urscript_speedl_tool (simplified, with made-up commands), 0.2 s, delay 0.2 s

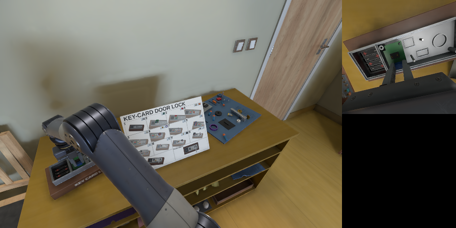R -424 642 433, 1 100 -1, 79 0 61, 21. Base. Camera 734, 0 64 77, 100 0 0

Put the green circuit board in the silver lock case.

speedl(in_tool([0.001, 0.001, 0.011, 0.00, 0.00, 0.00]), a=5)
rq_move(254)
set_base([0.000, 0.000, 0.00])
